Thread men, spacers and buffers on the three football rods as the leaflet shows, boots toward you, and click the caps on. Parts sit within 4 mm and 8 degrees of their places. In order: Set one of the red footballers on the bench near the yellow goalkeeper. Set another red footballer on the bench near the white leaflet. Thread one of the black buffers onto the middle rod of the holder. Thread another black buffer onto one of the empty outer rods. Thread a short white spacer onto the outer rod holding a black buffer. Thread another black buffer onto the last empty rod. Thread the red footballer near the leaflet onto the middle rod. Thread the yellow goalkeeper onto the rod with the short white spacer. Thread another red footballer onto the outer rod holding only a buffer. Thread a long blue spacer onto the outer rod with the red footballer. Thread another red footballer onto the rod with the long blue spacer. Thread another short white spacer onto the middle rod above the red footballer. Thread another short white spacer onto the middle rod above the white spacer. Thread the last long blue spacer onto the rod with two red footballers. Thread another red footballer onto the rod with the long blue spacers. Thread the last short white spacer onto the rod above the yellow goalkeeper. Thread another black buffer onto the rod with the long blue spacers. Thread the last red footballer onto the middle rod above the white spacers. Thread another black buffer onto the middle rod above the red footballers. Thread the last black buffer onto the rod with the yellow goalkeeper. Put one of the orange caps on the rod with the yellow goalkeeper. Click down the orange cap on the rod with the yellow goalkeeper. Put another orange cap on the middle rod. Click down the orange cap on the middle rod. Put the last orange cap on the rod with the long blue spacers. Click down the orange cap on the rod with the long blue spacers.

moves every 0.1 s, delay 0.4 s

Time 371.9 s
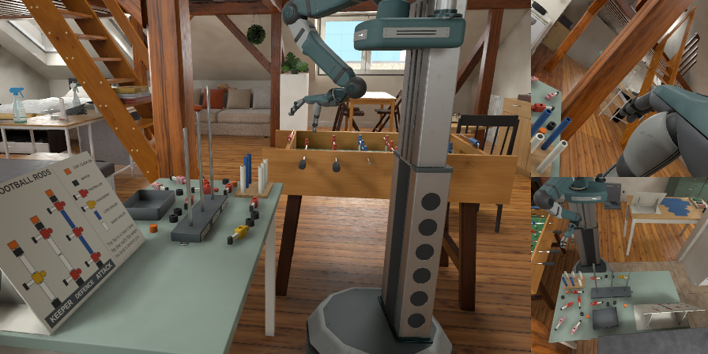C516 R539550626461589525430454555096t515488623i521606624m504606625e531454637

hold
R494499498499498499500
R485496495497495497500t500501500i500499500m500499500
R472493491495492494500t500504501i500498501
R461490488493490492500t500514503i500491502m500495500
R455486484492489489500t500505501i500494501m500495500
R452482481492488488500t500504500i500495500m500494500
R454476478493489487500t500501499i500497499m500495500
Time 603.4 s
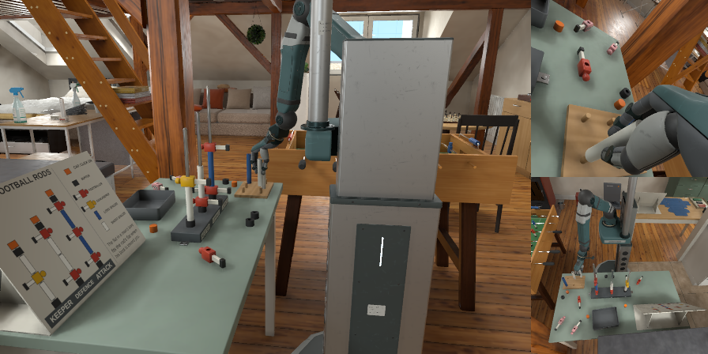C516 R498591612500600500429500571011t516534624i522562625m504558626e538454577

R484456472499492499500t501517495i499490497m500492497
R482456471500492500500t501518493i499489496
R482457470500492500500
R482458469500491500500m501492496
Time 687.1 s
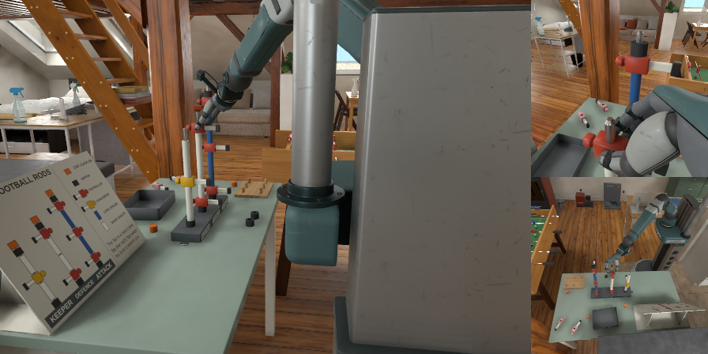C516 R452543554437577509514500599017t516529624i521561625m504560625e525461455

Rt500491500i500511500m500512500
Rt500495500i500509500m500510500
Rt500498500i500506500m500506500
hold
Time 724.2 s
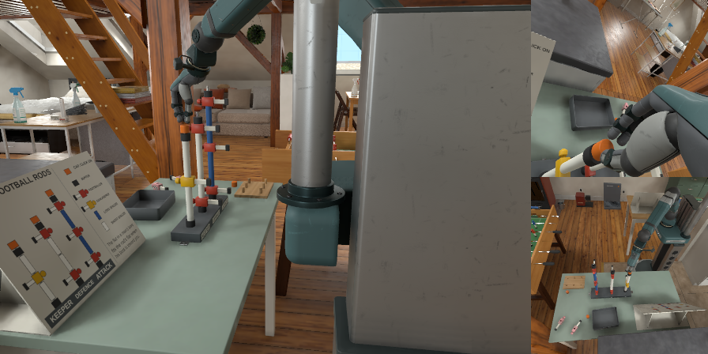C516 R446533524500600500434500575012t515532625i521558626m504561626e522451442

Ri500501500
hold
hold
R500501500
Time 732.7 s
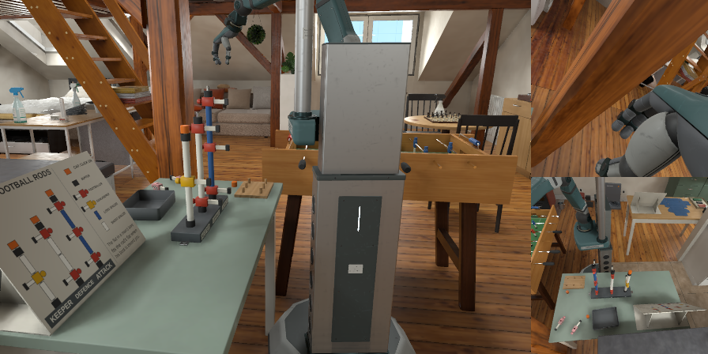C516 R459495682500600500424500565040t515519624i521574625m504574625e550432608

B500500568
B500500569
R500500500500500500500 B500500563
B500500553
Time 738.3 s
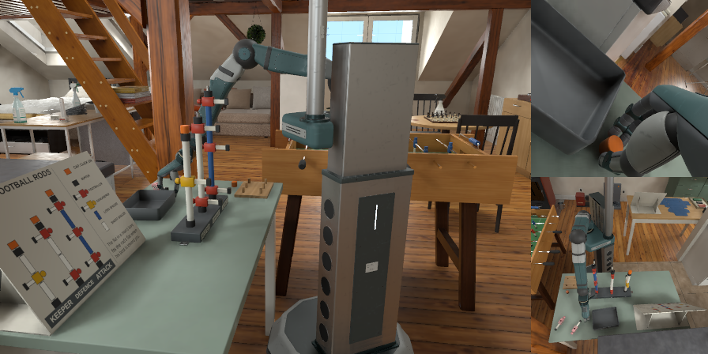C516 R411616608500600500401500516017t515529625i521561626m504561626e488489600

R500498500
R500488501
R500476503
R500464508500501500500t502516495i499489496
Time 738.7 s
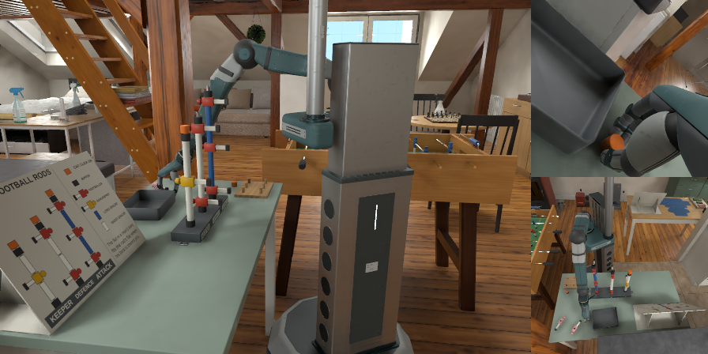C516 R411616608500600500401500516016t515531625i521561626m504561626e488489600

R500456512500502500500t502517495
R499450512500502500500
R498447509i499488496
R496446499t502518494
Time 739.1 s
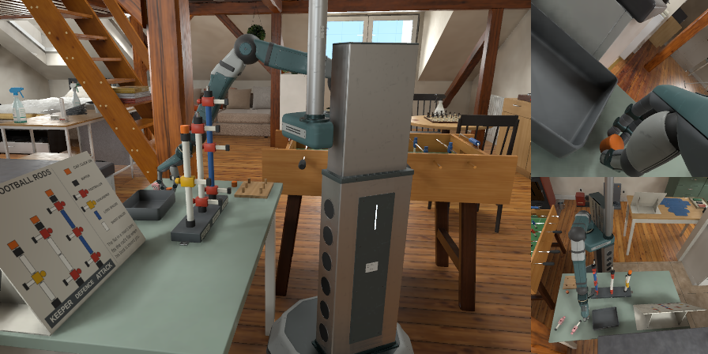C516 R411607609500600500401500517016t515530625i522561626m504561626e490482600

R495447488500498499500t502519494m500493497
R497449478500496499500
R499451473500495500500i499487495
R503453470500495500500
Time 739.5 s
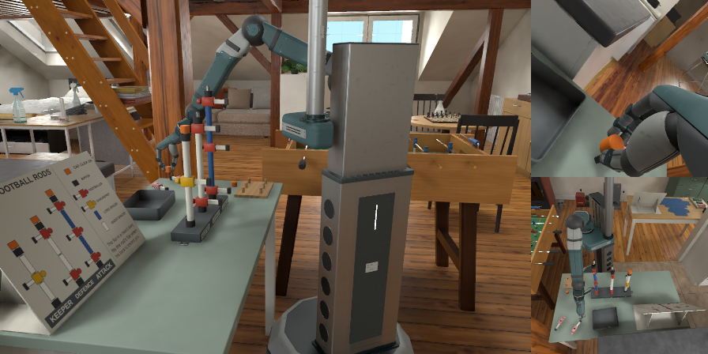C516 R410583611499600500402499518015t515531625i522561626m504561626e497467600

R507454469500495500500t503520493i499486495
R513456468500494499500
R518458467500494499500
R522460467500494500500
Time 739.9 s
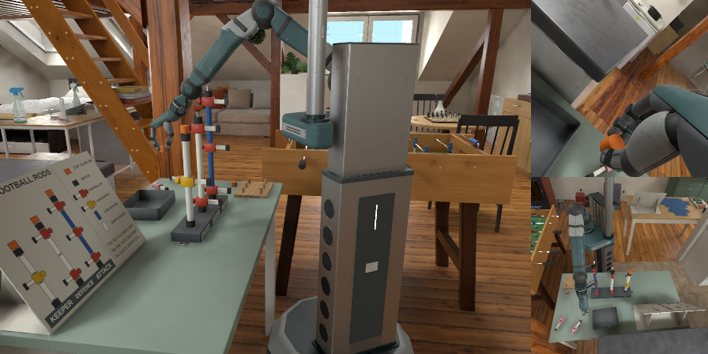C516 R410565602500600500401499512015t515531625i522561626m504561625e506455594

R525462466500494500500
R528465467500494499500
R530466467500494499500
R532467466500494499500
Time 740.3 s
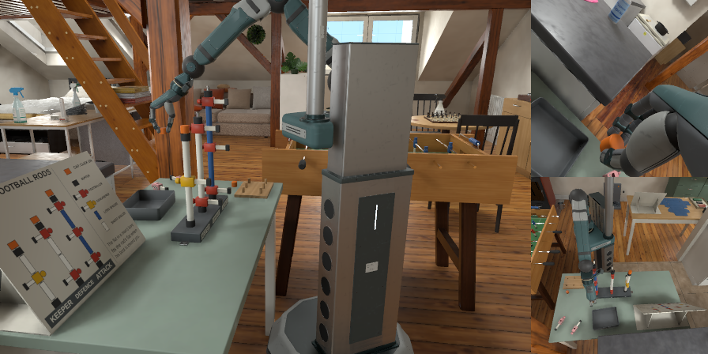C516 R416547589499600500400499503015t516531624i522561626m504561625e518443589

R534468466500493500500
R535470466500493500500
R535473466500492499500
R534477467500492499500
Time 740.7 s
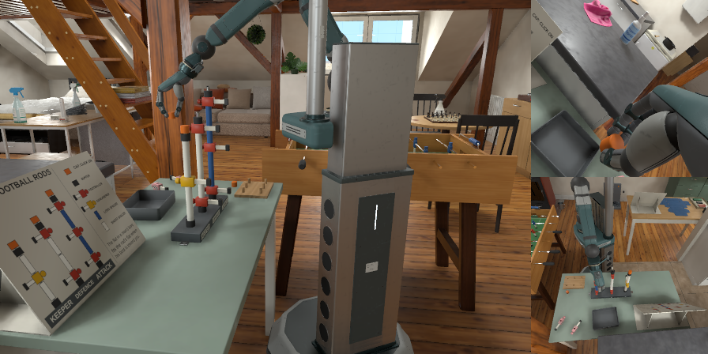C516 R430531573500600500400500493015t516531624i522561626m504561625e533434585

R532482469500493499500
R525493475499494499500
R518505481500495500500
R510514488t502517495i498488496
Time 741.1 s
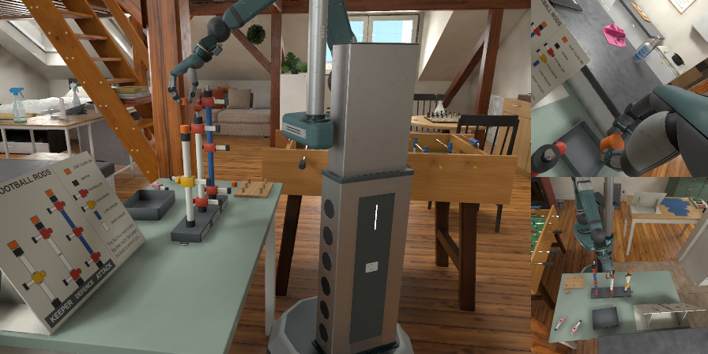C516 R444520560499600500402500482015t516531624i522561626m504561625e548429583

R504516494t501514496i498490497m500495498
R501511498
hold
R500500500500500500500
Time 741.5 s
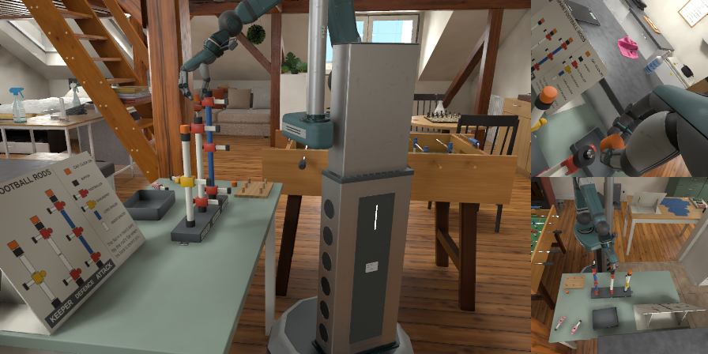C516 R451522554499600500403500476015t516531624i522561626m504561625e554427583

hold
R500500500
R500502500
R500504500
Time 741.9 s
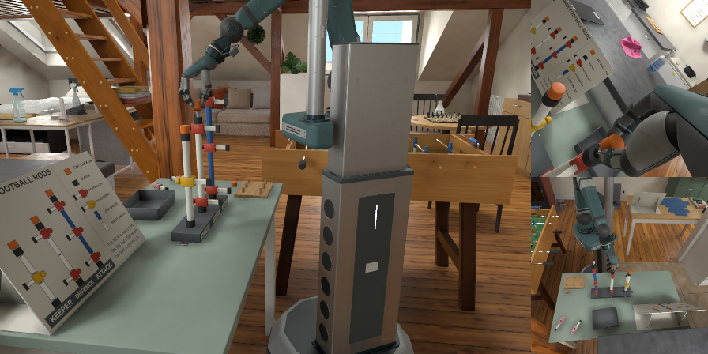C516 R451525553500600500403500476015t516531624i521561626m504561625e552428582

R500505501
R500505501
R501505500
R501505500
R500505500
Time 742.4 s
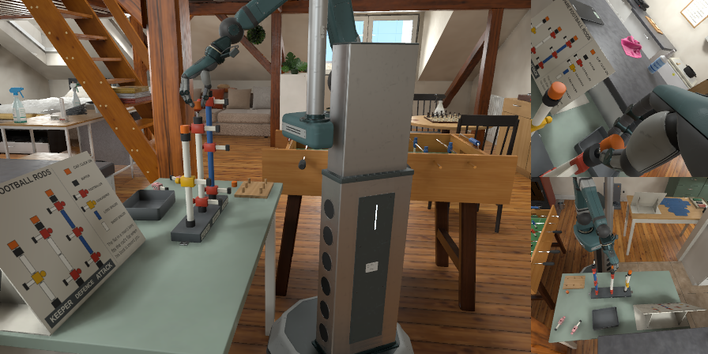C516 R451526553500600500403500476015t516531624i521561626m504561625e551428582

R500505500
R500505500
R500505500
hold
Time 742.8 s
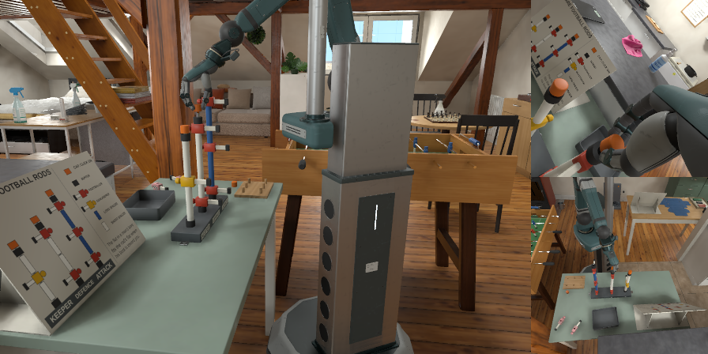C516 R451528554500600500403500476015t516531624i521561626m504561625e550428582

Rt500515496i500488496m501494498
hold
Rt500516495
Rt501513496i499491497m500496498
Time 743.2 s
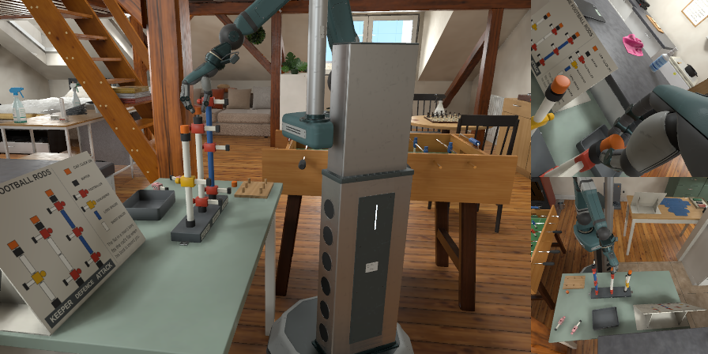C516 R451530554500600500403500476015t516531624i521561626m503561625e549428582

Rt501504499i499497499m500498499
Rt501499500i500502500m500501500
Rt501497500i500504500m500503500
Rt500495500i500505500m500505500
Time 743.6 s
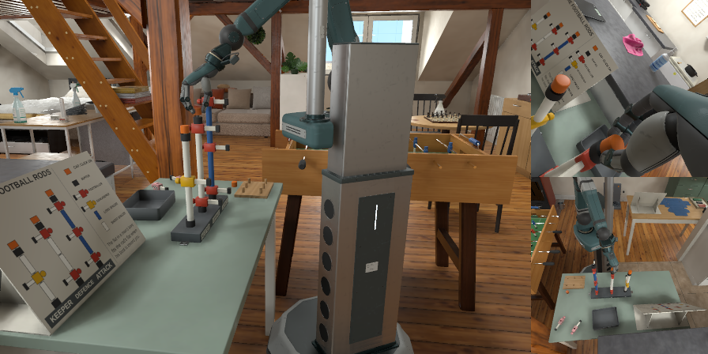C516 R451530554500600500403500476015t514530625i522560626m504561626e549428582

Rt500491499i500511499m500511499
Rt500494500i500508500m500509500
Rt500497500i500505500m500506500
Rm500501500
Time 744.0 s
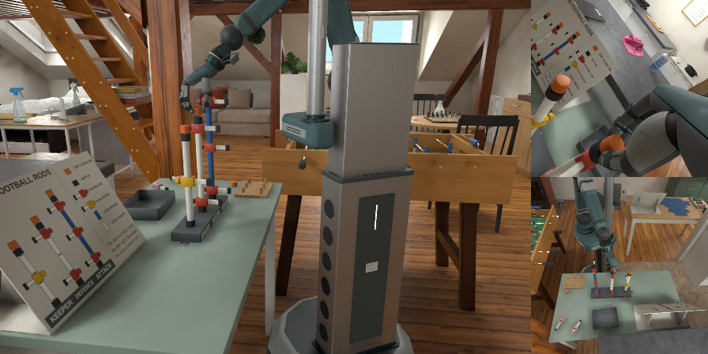C516 R451530554500600500403500476020t515528625i522564626m504563626e549428582

Rt500501500
Ri500499500
hold
hold
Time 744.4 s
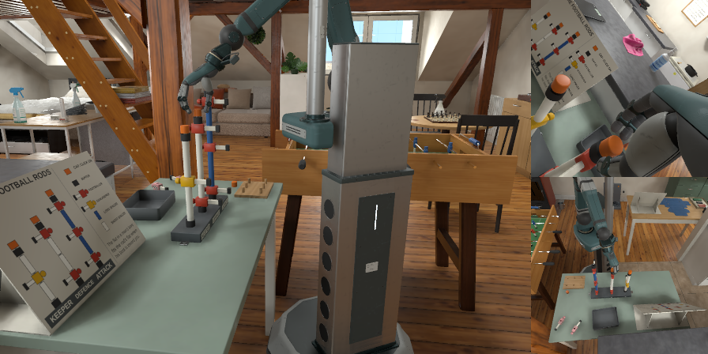C516 R451530554500600500403500476035t515522624i521571626m504572625e549428582

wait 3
R500499500
R500494500
R501490500
R501488500
R501489500
hold
R501498500
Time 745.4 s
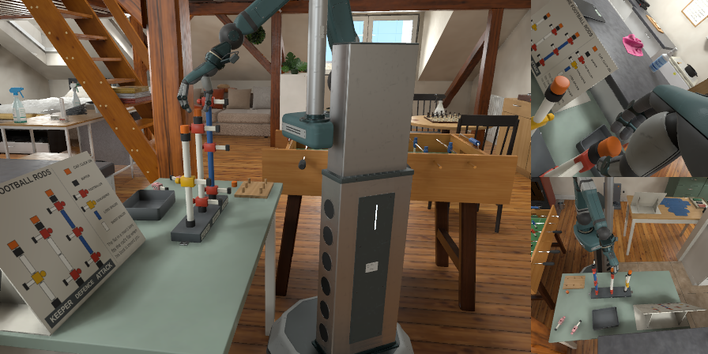C516 R451528554500600500403500476035t515522624i521571626m504572625e550428582

hold
Rt500505500i500494500m500495500
hold
Rt500505500i500494500m500495500
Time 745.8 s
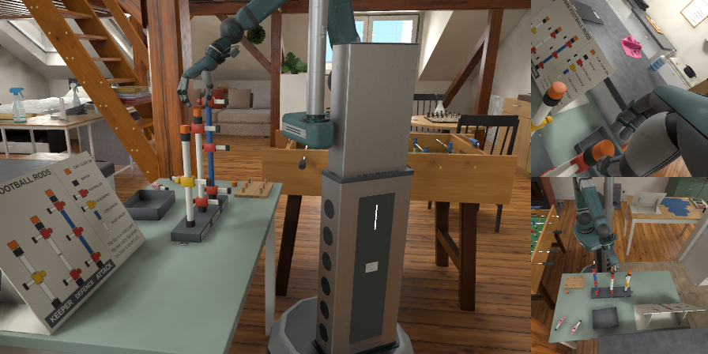C516 R451525554500600500403500476034t515522624i521571626m504572625e552428582

Rt500505500i500494500m500495500
Rt500504500i500494500m500495500
Rt500504500i500494500m500495500
Rt500504500i500494500m500495500
Rt500505500m500495500
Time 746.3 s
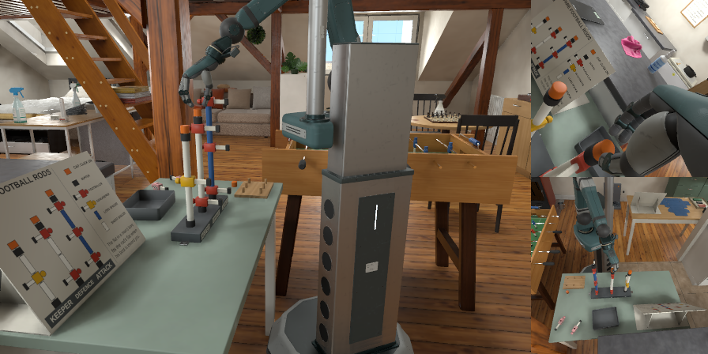C516 R451525554500600500403500476023t515527624i521564626m504566625e552428582

Rt500505500m500495500
Rt500505500
Rt500502499i500498499m500499499
Rt501508498i499494498m500497499
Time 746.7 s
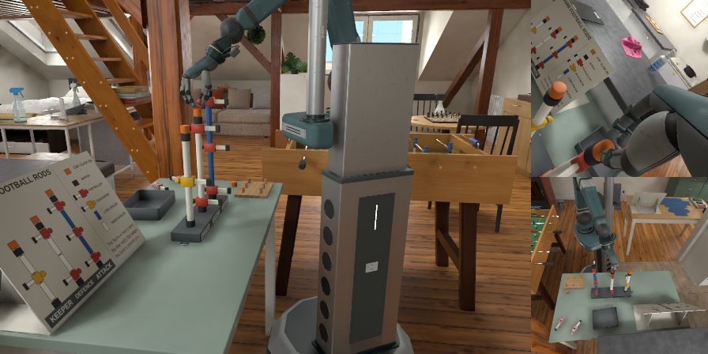C516 R451525554500600500403500476011t515532624i521557626m504560625e552428582

Rt500501500i499500500m500499500
hold
Ri500503501
hold
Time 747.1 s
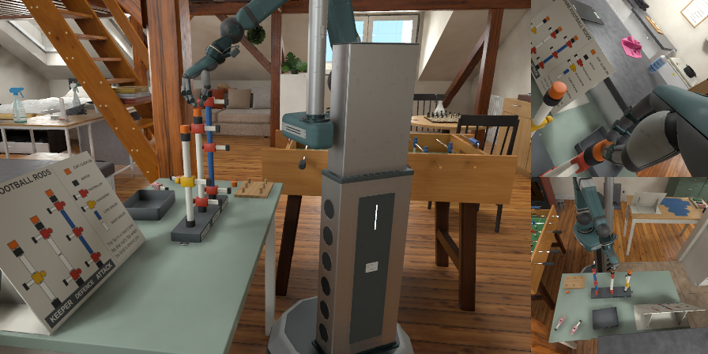C516 R451525554500600500403500476003t515537624i521554625m504556625e552428582

hold
R500501500
R499503500
R499505500
R500506500
R501506500
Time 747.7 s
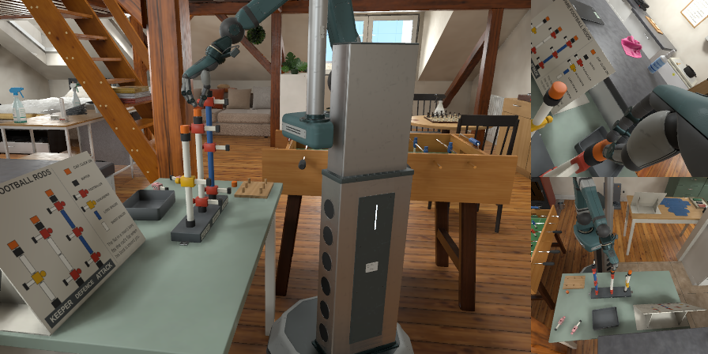C516 R451525554500600500403500476003t515538624i521556626m504556625e552428582

R501507501500500499500
R501509501
R501511500
R502513501i501501500m501501501
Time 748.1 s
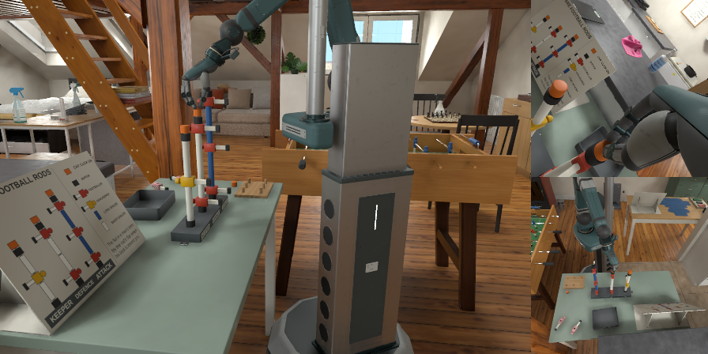C516 R451527553499600500403499476003t515538624i521555626m504555625e551428582

R502515501
R502517501
R502520501m500502501
R498501500500500500500t499501500
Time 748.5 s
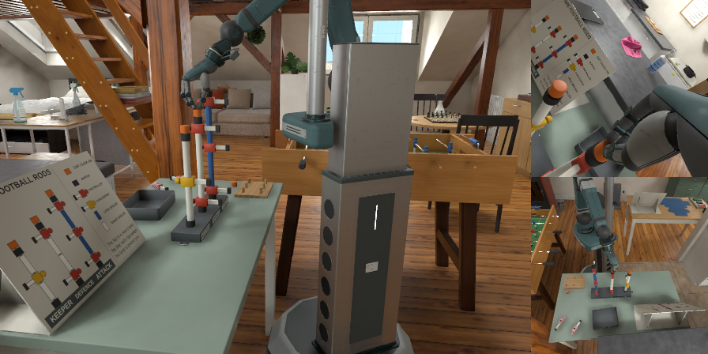C516 R450527553499600500403499476003t515538624i521555625m504555625e550428582

Rm499503502
hold
Rm499500500
Rm500499499
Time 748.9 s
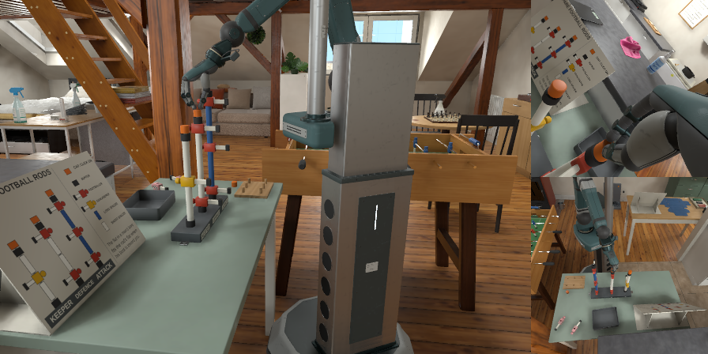C516 R450527554498600500403498476003t516537624i521555625m505555624e551428582

Rt499501500
R500501500
R500492500
R500480501500501500500t499500500m500501500
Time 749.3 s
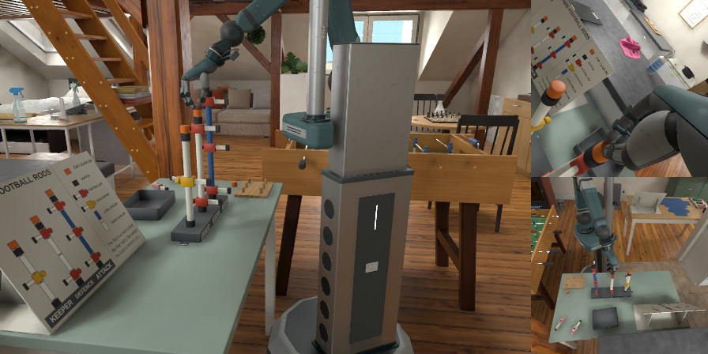C516 R450527553498600500403498476004t515537625i522556625m504556625e551428582

R501468510498504500500t500499500
R503462521497508500500t501495500i499504500m500504500
R504464534496512499500
R505470545496515499500t501496500i500504500m500504500
R507478553496517500500t500495500i500505500m500505500
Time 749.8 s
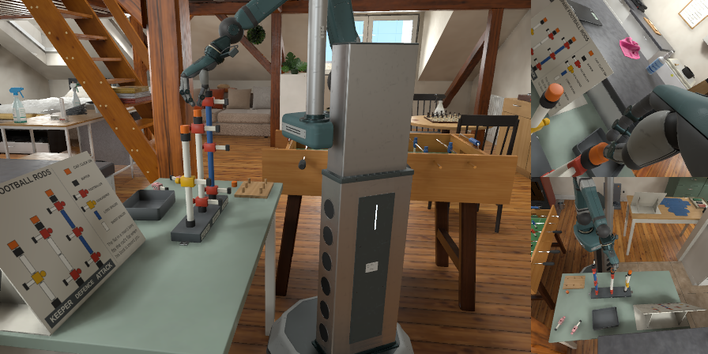C516 R450521554499600499403499477003t514538624i522556625m504557625e555427583

R509487557496518500500
R510499558497519500500t500493500i500506500m500506500
R510510558497519499500t500496500m500503500
R511522554497518499500t500493500i500507500m500506500
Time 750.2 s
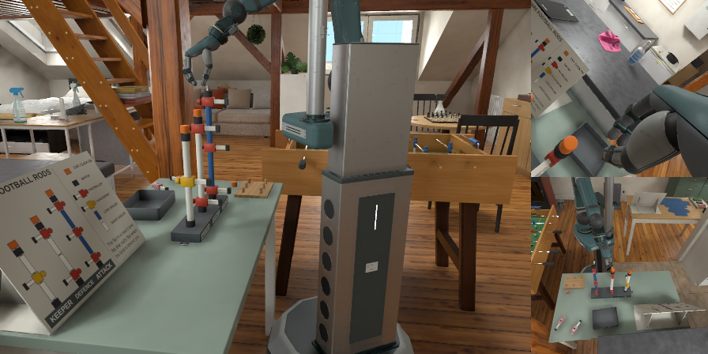C516 R452507568498600494400498496012t515533624i521560625m504561625e566426586

R512532550497516500500t500496500i500504500m500504500
R512539545498515500500t500493500i500507500m500507500
R512543542498514500500t500496500i500503500m500504500
R513545540498514500500t500496500i500504500m500504500
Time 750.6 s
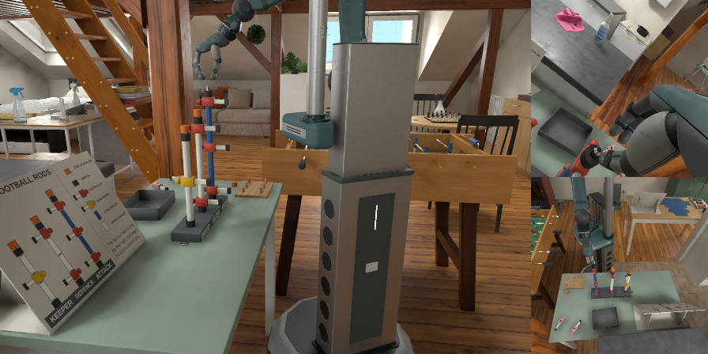C516 R457509593496599488403499526025t515527624i521567625m504567625e570426587

R513547538498514500500
R513548536498513501500t500498500
R512549534498512501500
R512549532498512501500
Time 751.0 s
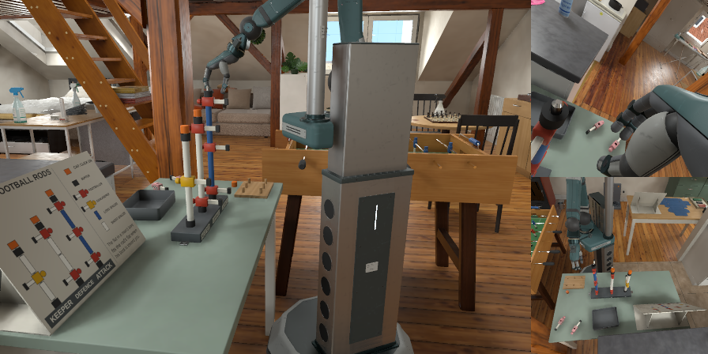C516 R462526609493599486411500545037t515521624i521573625m504573625e565426588

R513550531498511501500
R512551529499511501500
R511552527499510501500
R510553524499509501500
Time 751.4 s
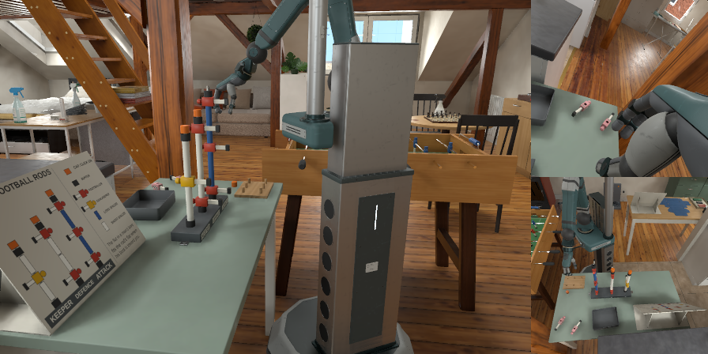C516 R466543620490598484419501559040t515520624i521574625m504574625e551428594

R510554522499509502500
R509555519499508502500
R508555516499507502500
R507552513500506502500
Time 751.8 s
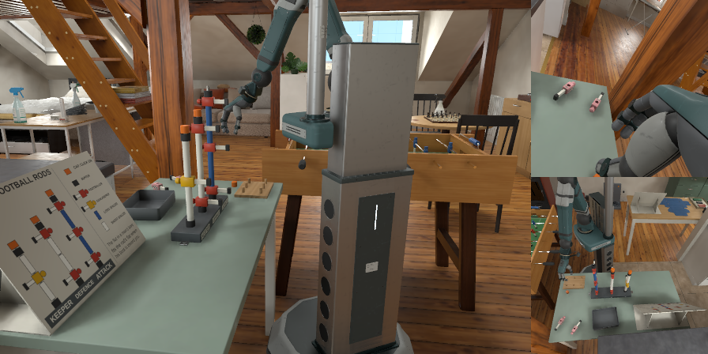C516 R471565631486597483429502570040t515519624i521574625m504574625e534436606

R506548511500505502500
R505539508500504502500
R504529506
R502515504500501501500
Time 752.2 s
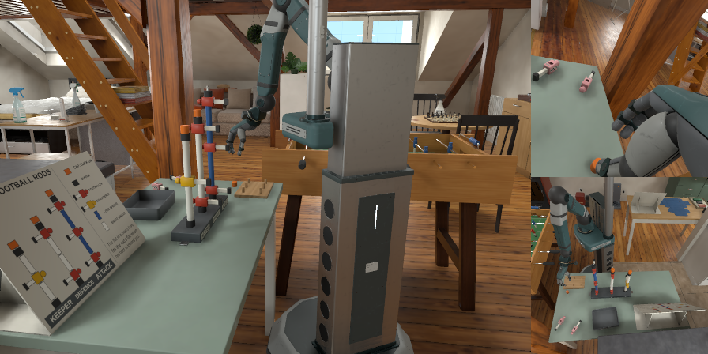C516 R474587638481597483437502578040t515519624i521574625m504574625e517453620

hold
hold
R501500500500500500500
R500501500
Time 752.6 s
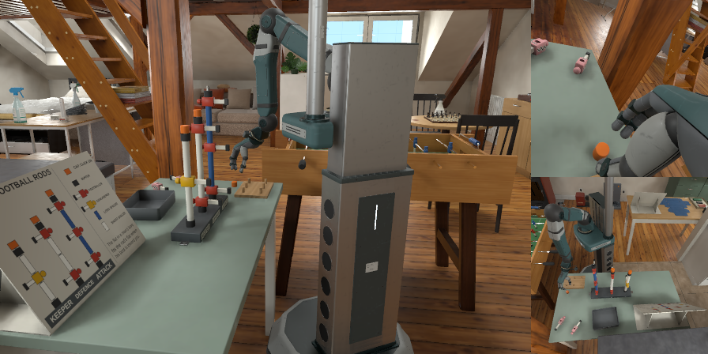C516 R475602641478596484441500580040t515519624i521574625m504574625e510465626

R494506504
R489513507
R489522507
R493527505t500506500i500495500m500496500
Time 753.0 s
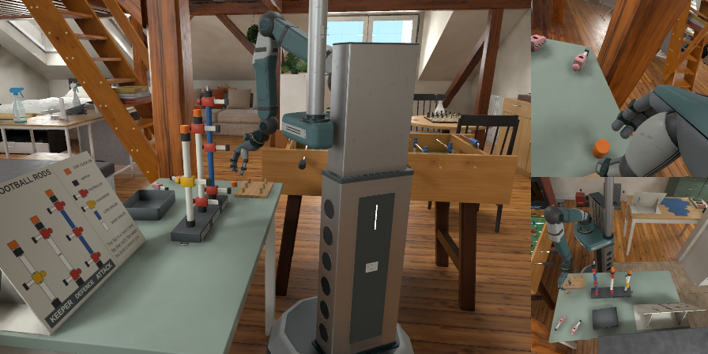C516 R475603641478596484441500581040t515519624i521574625m504574625e510465627

R497525503
R500519501i500495500m500495500
R501511500t500505500i500495500m500495500
Rt500504500i500495500m500495500
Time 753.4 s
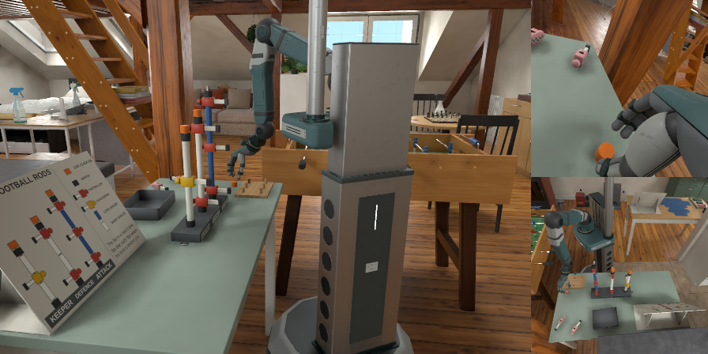C516 R471611644478596484441500581039t515520624i521574625m504574625e506473629

Rt500504500i500495500m500495500
Rt500504500i500495500m500496500
Rt500504500i500495500m500495500
Rt500499500i500499500m500495500
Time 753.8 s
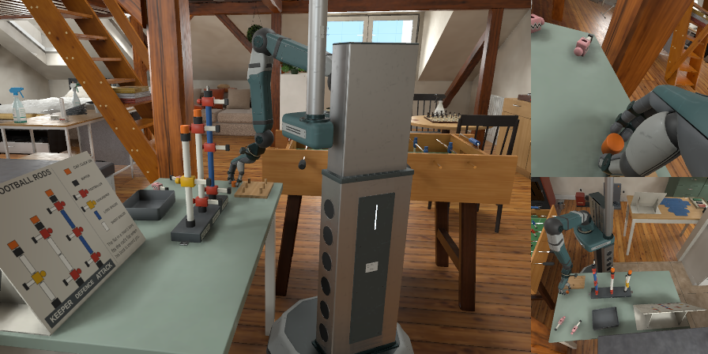C516 R471617644478596484441500581025t515527624i521567625m504567625e504479631

Rm500495500
Rm500495500
Rt501506499i500496499m501500500
Rt501513497i500492498m500499499
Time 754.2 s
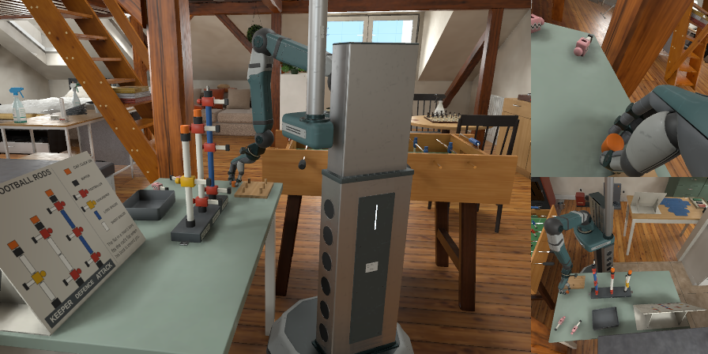C516 R471616644478596484441500581019t515529625i521563626m504562625e504479631

Rt501518495i499490497m500498498
Rt501515496m500496498
R500499500i499490497
R500490500
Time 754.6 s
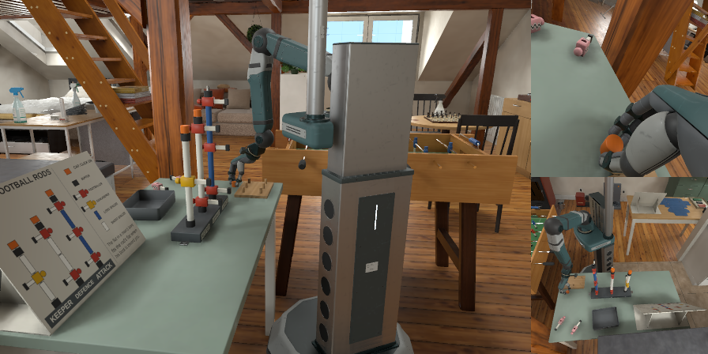C516 R471616644478596484441500581017t515529625i521562625m504560625e504479631

R499478499
R497464495500499500500
R495455491500497500500
R492450487500496500500
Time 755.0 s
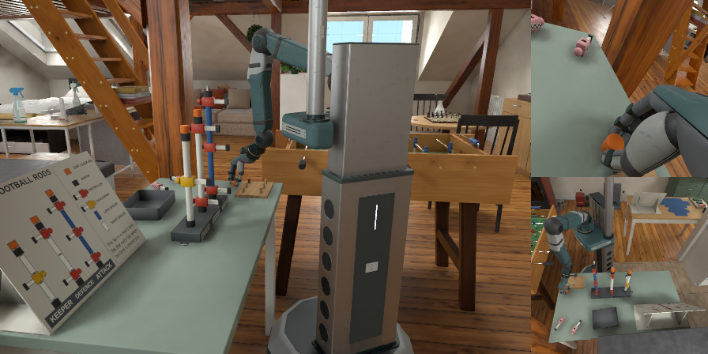C516 R471615644478596484441500581016t515531624i521562625m504560625e504477630

R490449483500495500500t502515495i499488496m500495498
R489448481500495500500t502517495i499487496
R489449479500494500500t502519494i499486495m501494497
R490449478500494500500
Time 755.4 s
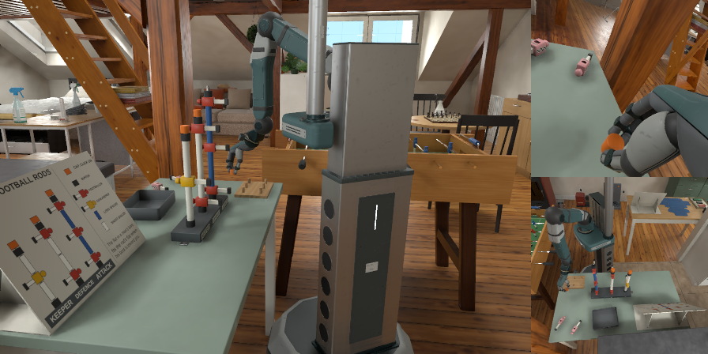C516 R469595640478596483438500578016t515531624i521562625m504560625e511461623

R490449477499494500500
R491449476499494500500
R492450475500494500500
R493450474500493500500
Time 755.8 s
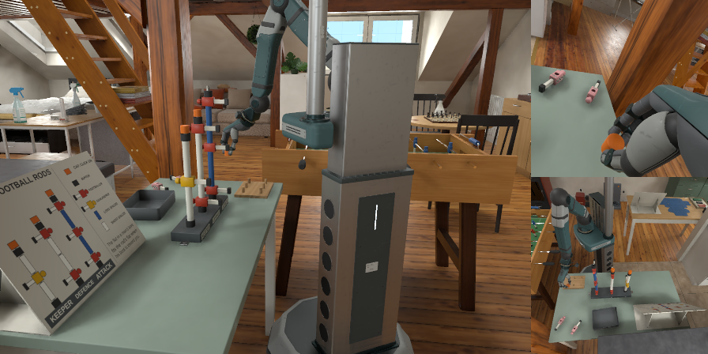C516 R465576633480596482432499573015t515531624i521562625m504560625e523443610

R493450473500493500500
R494450473499493500500
R494451472499493499500
R495451472499493500500
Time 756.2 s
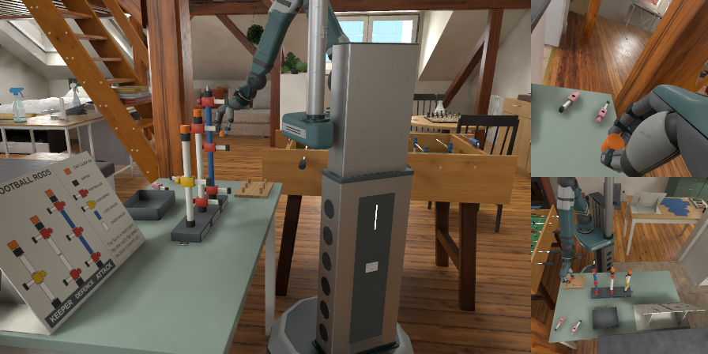C516 R461552622482596480425499566015t515531624i521562625m505560625e540432598

R495451471500493500500
R496451470500493500500
R495452469500493500500
R495453468499492500500
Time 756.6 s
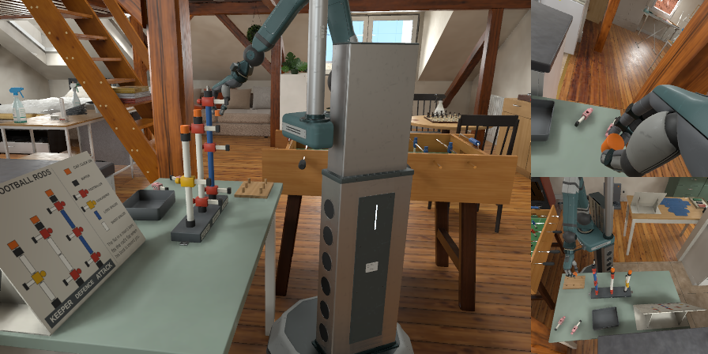C516 R459534612484596478420500559015t515531624i521562625m505560625e557427590

R495455466500492500500
R496462465500491500500
R496472466500492500500
R496487472499494500500
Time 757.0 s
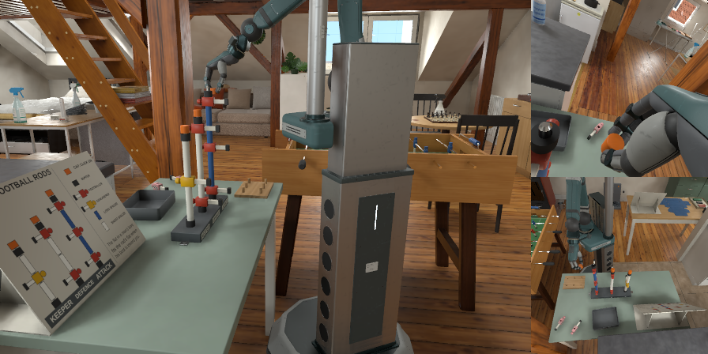C516 R458514600486596477414500550015t515531624i521562625m505560625e570426587

R497502478499495500500
R498512487t503517495i499488496m500495498
R499516494t502513497i500490497m500496499
R500512498
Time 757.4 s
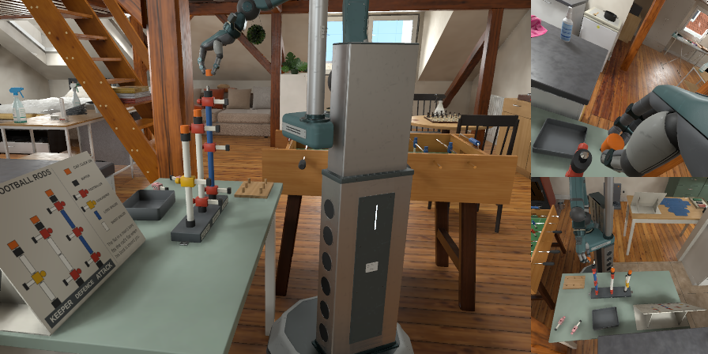C516 R456502588489596475409500541015t515531624i521562625m505560625e574426586

hold
hold
hold
R500501500
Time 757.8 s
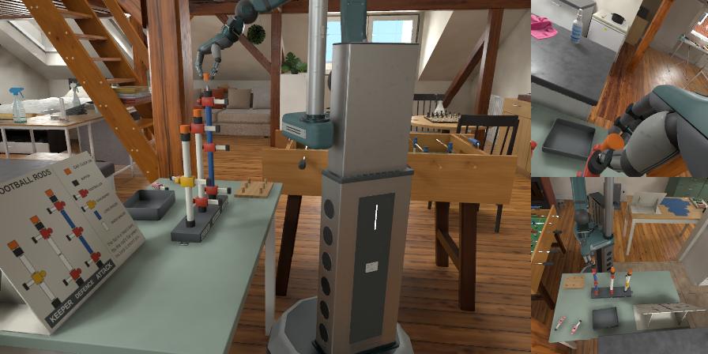C516 R455507584489596474408500538016t515530624i522562625m504560625e572426587

R500503500
R500505500
R500505500
R500505500
R500505500
